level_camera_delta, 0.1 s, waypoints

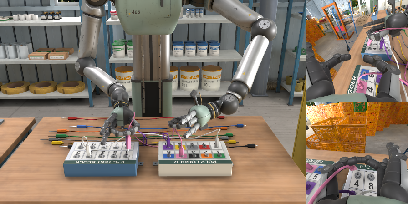R -110 525 972, 15 23 -96, -99 -1 -16, 0, tips 0 -7 127, 23 78 145, 0 3 129, -23 78 145. L 54 494 973, -92 20 -33, -26 32 91, 27, tips 0 23 129, 23 -103 129, 0 -22 131, -23 -102 129. Base. Camera 671, -1 38 92, 100 2 0

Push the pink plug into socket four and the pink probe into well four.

R500500500499500500500t500520484i500499500m500470471r500499500 L464507499491516496500t500500500i500500500m500500500r500500500 B500500500
